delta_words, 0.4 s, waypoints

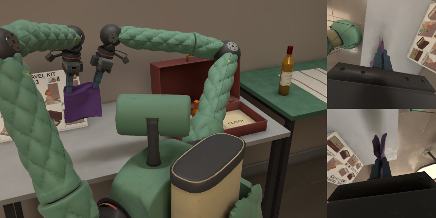R -273 609 1426, -34 93 -15, 39 0 -92, 7. L -371 611 1385, -16 99 -7, -39 0 92, 3. Base. Camera 956, 0 45 89, 100 0 0

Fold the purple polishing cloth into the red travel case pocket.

R left 1 close 1 L left 1 near 1 open 1 B490488500
